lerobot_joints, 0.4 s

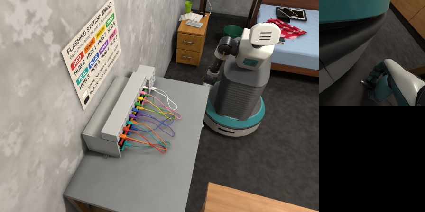R joints 22 10 47 63 -39 -101, 269 -232 28, -14 -7 -99, 58 80 -13, 20, tips 7 15 123, 21 50 122, 4 50 122, -10 40 66, -21 39 59. Torso joints 8. Base. Camera 1536 -151 1768, -61 -22 -76, -34 94 0
{"j1.pos": 22.1, "j2.pos": 9.9, "j3.pos": 46.7, "j4.pos": 63.0, "j5.pos": -39.2, "j6.pos": -100.7, "grip.pos": 21, "thumb_x.pos": 7.3, "thumb_y.pos": 14.9, "thumb_z.pos": 123.5, "index_x.pos": 20.9, "index_y.pos": 49.6, "index_z.pos": 122.5, "middle_x.pos": 4.2, "middle_y.pos": 50.3, "middle_z.pos": 121.7, "ring_x.pos": -10.1, "ring_y.pos": 40.3, "ring_z.pos": 66.1, "little_x.pos": -21.2, "little_y.pos": 39.2, "little_z.pos": 59.3, "t1.pos": 8.2, "forward.pos": 0.0, "left.pos": 0.0, "turn_left.pos": 0.0}

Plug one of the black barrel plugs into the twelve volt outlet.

{"j1.pos": 31.2, "j2.pos": 10.3, "j3.pos": 29.5, "j4.pos": 71.8, "j5.pos": -38.0, "j6.pos": -112.9, "grip.pos": 20, "thumb_x.pos": 7.7, "thumb_y.pos": 14.4, "thumb_z.pos": 124.1, "index_x.pos": 20.9, "index_y.pos": 49.7, "index_z.pos": 122.5, "middle_x.pos": 4.7, "middle_y.pos": 49.6, "middle_z.pos": 122.3, "ring_x.pos": -10.1, "ring_y.pos": 40.3, "ring_z.pos": 66.2, "little_x.pos": -20.9, "little_y.pos": 39.2, "little_z.pos": 59.3, "t1.pos": 8.2, "forward.pos": 0.0, "left.pos": 0.0, "turn_left.pos": 0.0}
